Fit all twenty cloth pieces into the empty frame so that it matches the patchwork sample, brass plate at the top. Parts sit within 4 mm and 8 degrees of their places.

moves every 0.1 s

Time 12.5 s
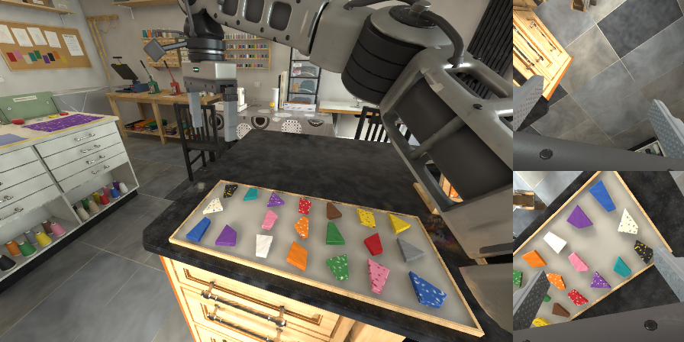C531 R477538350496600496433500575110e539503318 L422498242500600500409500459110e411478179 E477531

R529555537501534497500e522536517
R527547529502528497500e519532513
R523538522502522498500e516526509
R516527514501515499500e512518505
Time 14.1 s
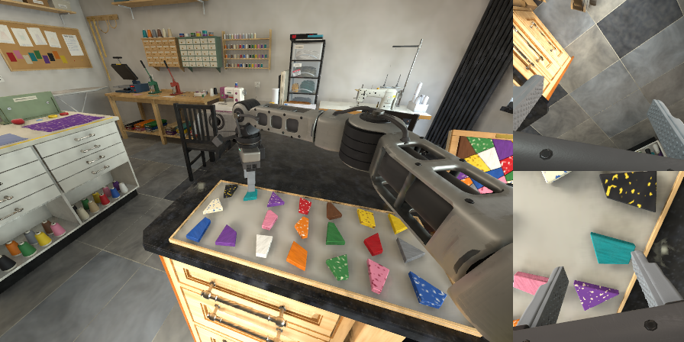C531 R493588375500600500480500598068e546531327 L422498242500600500409500459110e411478179 E477531

R504528517
R502515513
R501506508
hold
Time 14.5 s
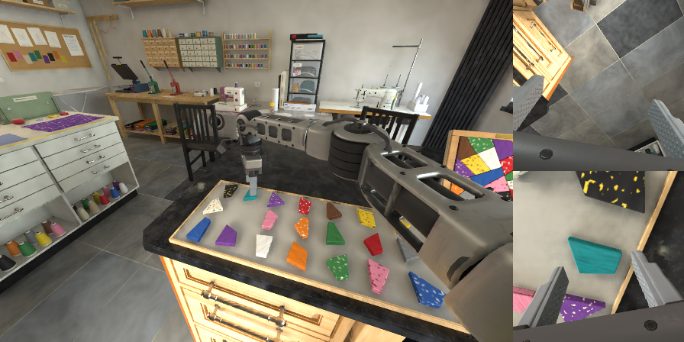C531 R493594380500600500480500598068e542535327 L422498242500600500409500459110e411478179 E477531

R500500501
R500500500
hold
R500501500
R500508500500501500500
R500515500
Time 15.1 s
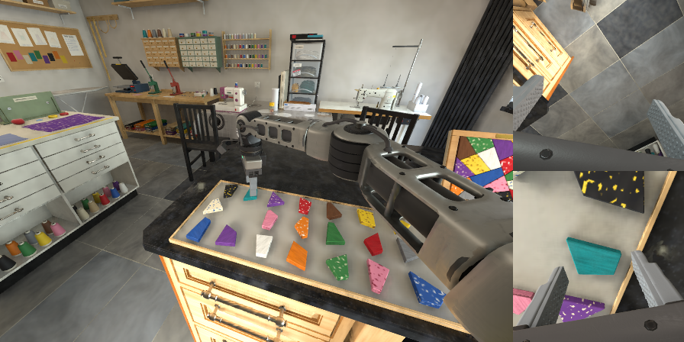C531 R493595380500600500480500598068e542536327 L422498242500600500409500459110e411478179 E477531

R500514500
R500509500
R500504500
hold
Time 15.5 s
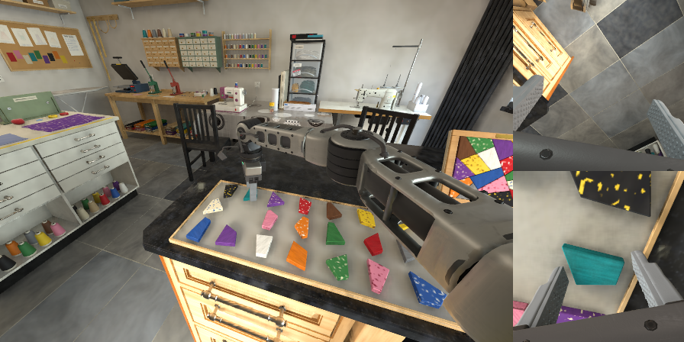C531 R493600380500600500480500598068e541538327 L422498242500600500409500459110e411478179 E477531

hold
R500500500500500500481
hold
hold
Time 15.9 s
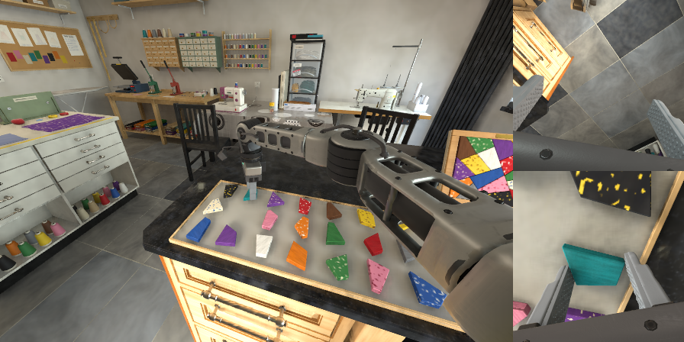C531 R493600380500600500480500598055e541538327 L422498242500600500409500459110e411478179 E477531

hold
R500496500
R500490500500500500492
R500485500
R500484500
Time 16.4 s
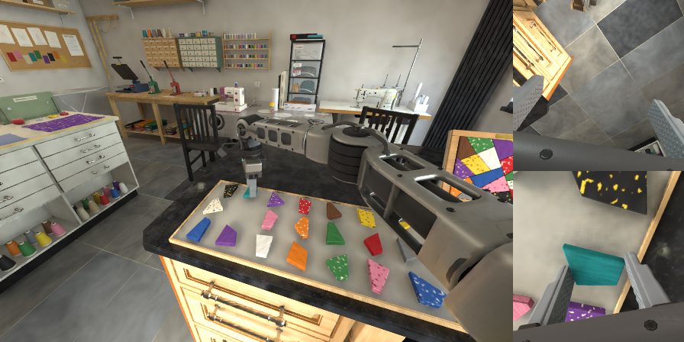C531 R493596380500600500480500598055e542536327 L422498242500600500409500459110e411478179 E477531

R500487499
hold
hold
hold
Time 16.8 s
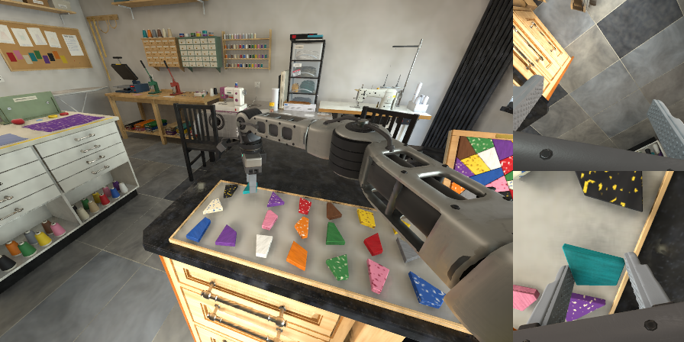C531 R493593380500600500480500598055e542535327 L422498242500600500409500459110e411478179 E477531

hold
R506496497500503500500
R515492493500507500500
R528491486500514500500
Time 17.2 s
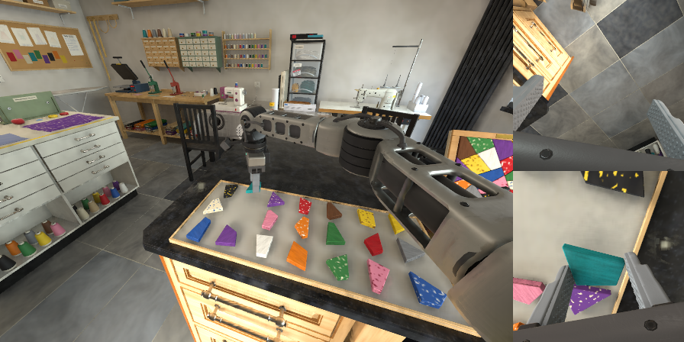C531 R498591378500600500488500599055e547534327 L422498242500600500409500459110e412478179 E477531

R540493478499520500500
R551494472499525500500
R557494468499529500500
R559495467499530500500e566495475
